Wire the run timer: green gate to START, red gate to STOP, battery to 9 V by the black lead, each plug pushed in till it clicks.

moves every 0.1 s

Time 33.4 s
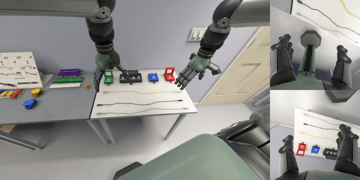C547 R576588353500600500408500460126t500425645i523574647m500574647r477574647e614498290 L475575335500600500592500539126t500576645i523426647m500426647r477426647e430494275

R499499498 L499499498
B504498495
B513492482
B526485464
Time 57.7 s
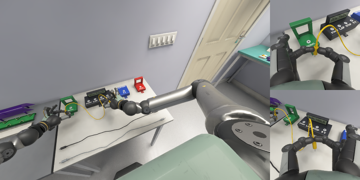C547 R453635356432541561564492577000t500488629i523587640m500504632r477586641e578588334 L384645341509543590599505487004t500514628i523423645m500492630r477423645e361571215

R465494494508515508500t500516489i500498501m500476480r500499501e430531498 L498498512511487499500t500482487m500528478
R466495500508515508500i500498501m500475479r500498501e426526493 L498500512511487499500t500484489i500501501m500524482r500501501
R466497507509515509500e426523487 L499500513511487499500t500485490m500523483
R469499516509515509500t500517488i500498501m500474478r500498501e435519482 L499500513511487500500t500484488m500525480
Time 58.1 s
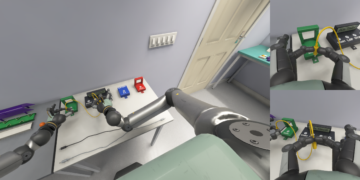C547 R439633357443526578579493560000t500488629i523585642m500504632r477584642e549600331 L382645347492529595600503508004t500514628i523423645m500492630r477423646e364580221

R473500523508514508500i500498501m500473477r500498501e446515480 L499501513510486500500t500482486m500528477r500500499
R480501528506510505500t500518487i500497501m500473476e467508486 L499501512509488499500i500500499r500499499
R486502530e485503494 L499501511508491499500
R490501526502501501500t500519486i500498501m500472474r500498501e495500499 L498501512505494500500t500483488m500526479r500499500
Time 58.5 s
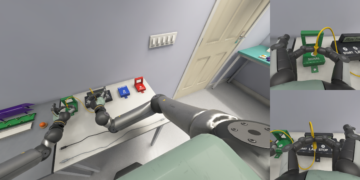C547 R429634368453515587588496548000t500488629i523582643m500504632r477583643e534604325 L380645352476516596597499525004t500514627i523424645m500492630r477423645e370590229

R493501519e498499500 L497501513t500486490i500501501m500522484r500502501
R496500510i500498501m500472475r500497501 L497500509t500489493i500504502m500517489r500505502
Rt500518487i500497502r500497502 Lt500492495i500503502m500513493r500504502
R501499500t500515490i500494503m500476481r500494503 Li500501500r500501500
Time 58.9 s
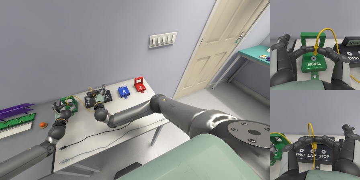C547 R427635373453514587588496548000t500488629i523580644m500504632r477580644e533604325 L378646356473515595596499527005t500514628i523426647m500492631r477426646e372592232

Rt500512493i500494503m500481487r500494503 Li500498499m500513492r500498499
Rt500511493i500496502m500482487r500497501
Ri500499500
R502498500 L502499500
